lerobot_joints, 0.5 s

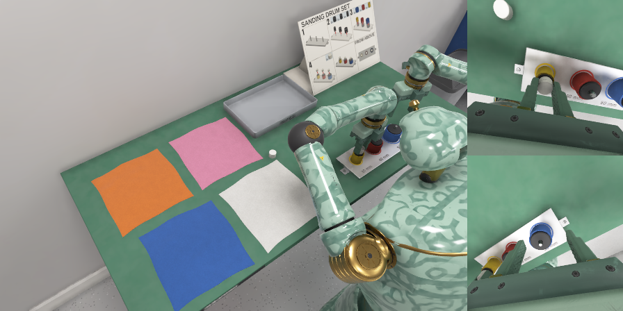R joints 139 75 -95 121 -120 134 -160, 440 -345 115, -1 0 -100, -34 -94 0, 72. L joints 131 -10 -91 88 144 -104 129, 419 -129 76, -1 0 -100, 0 -100 0, 25. Torso joints 131. Base. Camera 27 675 958, 53 -38 -76, -58 -82 0
{"right_j1.pos": 138.8, "right_j2.pos": 74.7, "right_j3.pos": -94.5, "right_j4.pos": 121.4, "right_j5.pos": -120.2, "right_j6.pos": 133.8, "right_j7.pos": -160.4, "right_grip.pos": 66, "left_j1.pos": 130.7, "left_j2.pos": -9.6, "left_j3.pos": -91.0, "left_j4.pos": 87.7, "left_j5.pos": 143.7, "left_j6.pos": -104.3, "left_j7.pos": 129.2, "left_grip.pos": 22, "t1.pos": 130.5, "forward.pos": 0.0, "left.pos": 0.0, "turn_left.pos": 0.0}

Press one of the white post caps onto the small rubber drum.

{"right_j1.pos": 138.8, "right_j2.pos": 74.7, "right_j3.pos": -94.5, "right_j4.pos": 121.4, "right_j5.pos": -120.2, "right_j6.pos": 133.9, "right_j7.pos": -160.4, "right_grip.pos": 66, "left_j1.pos": 131.2, "left_j2.pos": -9.6, "left_j3.pos": -90.9, "left_j4.pos": 87.3, "left_j5.pos": 144.5, "left_j6.pos": -104.7, "left_j7.pos": 129.0, "left_grip.pos": 38, "t1.pos": 130.8, "forward.pos": 0.0, "left.pos": -0.1, "turn_left.pos": 0.0}
